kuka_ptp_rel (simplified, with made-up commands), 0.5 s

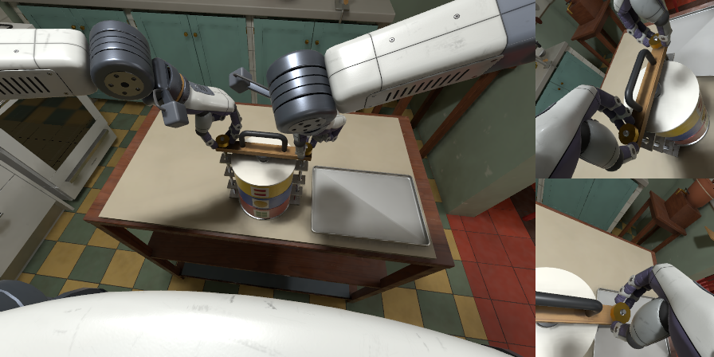R joints 117 16 -109 121 77 -90 128, 451 -29 242, 0 0 -100, 91 -41 0, 22, tips 14 27 125, 24 64 126, 7 64 125, -10 42 56, -22 41 51. L joints 117 61 -114 129 85 -48 26, 450 147 242, 0 0 -100, -69 73 0, 22, tips 14 -27 124, 24 -64 125, 7 -64 125, -10 -41 58, -21 -40 52. Torso joints 742. Base. Head 7 56. Camera 121 9 602, 56 7 -83, 13 -99 0

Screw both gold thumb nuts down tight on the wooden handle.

R: PTP_REL {A1 -0.75, A2 -8.66, A3 -1.60, A4 -14.57, A5 19.21, A6 -10.59, A7 26.67}
R: GRIP(21.2)
R: SET_thumb({thumb_x -2.2, thumb_y -13.4, thumb_z 2.9})
R: SET_index({index_x 1.2, index_y 7.6, index_z 1.9})
R: SET_middle({middle_x 0.0, middle_y 5.3, middle_z 1.6})
R: SET_ring({ring_x -0.5, ring_y 0.1, ring_z -0.3})
L: PTP_REL {A1 -0.74, A2 0.02, A3 0.50, A4 -1.50, A5 4.26, A6 0.69, A7 -7.03}
L: GRIP(31.6)
L: SET_thumb({thumb_x 0.6, thumb_y 15.6, thumb_z 3.0})
L: SET_index({index_x 1.3, index_y -12.0, index_z 2.3})
L: SET_middle({middle_x 0.2, middle_y -10.1, middle_z 2.1})
L: SET_ring({ring_x 0.1, ring_y 1.0, ring_z 0.0})
L: SET_little({little_x -0.5, little_y -0.3, little_z 0.2})
